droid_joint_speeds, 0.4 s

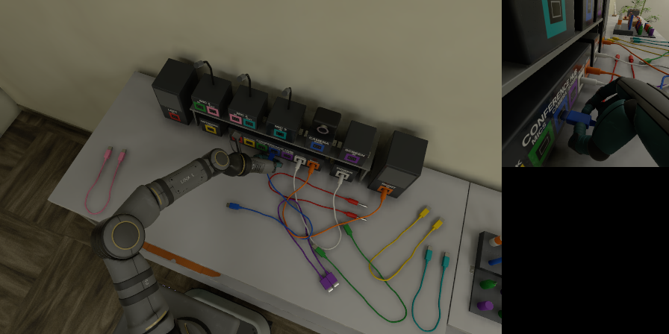R joints 125 -61 120 92 -4 28 135, 623 -17 25, 67 -5 -74, -8 -100 -1, 5, tips 14 26 90, 16 50 92, 5 38 52. Torso joints 494. Base. Camera 157 -150 1000, 39 17 -91, 37 -93 -1

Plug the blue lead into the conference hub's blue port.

[0.03, -0.02, 0.01, -0.05, 0.01, 0.02, -0.01, 1.00, 0.003, 0.005, -0.002, 0.000, -0.004, -0.004, 0.000, 0.000, 0.000, 0.000, 0.000, 0.000, 0.000]
